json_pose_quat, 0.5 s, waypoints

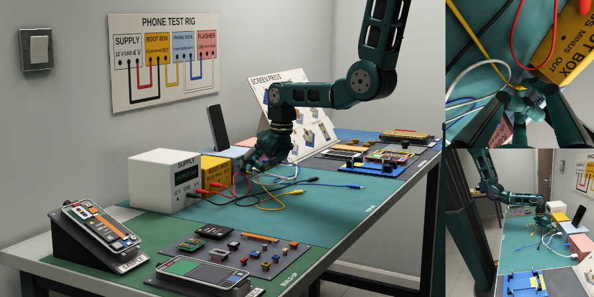R 487 -46 39, 67 5 -74, 74 6 67, 20, tips 0 30 106, 11 6 154, -11 6 154. Base. Camera -381 1265 454, 57 -79 -22, -81 -59 -1
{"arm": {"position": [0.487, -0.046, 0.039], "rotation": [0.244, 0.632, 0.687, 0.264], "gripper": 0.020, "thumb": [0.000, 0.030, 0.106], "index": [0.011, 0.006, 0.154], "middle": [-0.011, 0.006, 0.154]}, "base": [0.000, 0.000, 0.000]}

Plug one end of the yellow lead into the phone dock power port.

{"arm": {"position": [0.497, -0.045, 0.039], "rotation": [0.246, 0.631, 0.686, 0.265], "gripper": 0.005, "thumb": [0.000, 0.029, 0.106], "index": [-0.005, -0.003, 0.145], "middle": [0.004, -0.002, 0.145]}}
